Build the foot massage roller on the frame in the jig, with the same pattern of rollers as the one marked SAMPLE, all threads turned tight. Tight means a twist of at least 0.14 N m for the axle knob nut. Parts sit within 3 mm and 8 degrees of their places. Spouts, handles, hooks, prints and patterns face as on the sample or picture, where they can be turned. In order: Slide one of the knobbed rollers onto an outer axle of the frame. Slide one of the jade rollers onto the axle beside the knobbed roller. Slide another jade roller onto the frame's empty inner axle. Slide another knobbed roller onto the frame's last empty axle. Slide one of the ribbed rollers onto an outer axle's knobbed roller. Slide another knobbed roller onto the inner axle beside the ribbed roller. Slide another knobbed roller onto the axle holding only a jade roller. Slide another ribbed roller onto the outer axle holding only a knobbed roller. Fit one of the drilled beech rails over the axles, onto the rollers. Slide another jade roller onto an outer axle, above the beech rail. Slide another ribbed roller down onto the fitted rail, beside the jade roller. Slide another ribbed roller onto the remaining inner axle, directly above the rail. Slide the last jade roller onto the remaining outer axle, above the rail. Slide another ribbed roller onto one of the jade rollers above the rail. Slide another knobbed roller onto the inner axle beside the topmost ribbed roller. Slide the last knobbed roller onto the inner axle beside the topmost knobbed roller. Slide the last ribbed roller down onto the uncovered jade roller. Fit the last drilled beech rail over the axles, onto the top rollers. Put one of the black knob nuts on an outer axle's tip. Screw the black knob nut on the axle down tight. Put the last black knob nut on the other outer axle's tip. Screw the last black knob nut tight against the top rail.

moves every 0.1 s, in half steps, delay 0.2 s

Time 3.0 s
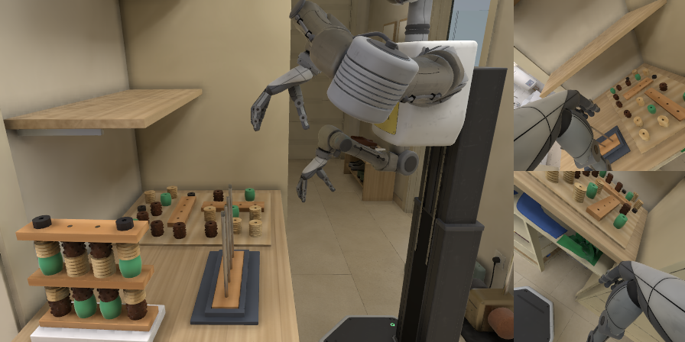C518 R568631572533595499405533500103t509490633i525612635m507613635r489613631e656599592 L520540469500600500600500498104t509510633i525388635m506387635r489387631e547508384

R544534533
R523518517501500498500
R508506506
hold
R502498501
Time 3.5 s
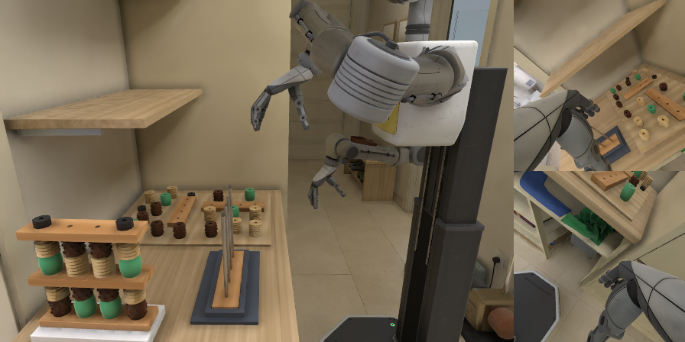C518 R578639579537593500407537500103t509490633i525612635m507613635r489613631e667593596 L520540469500600500600500498104t509510633i525388635m506387635r489387631e547508384

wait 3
R504498502
hold
hold
R502500501
hold
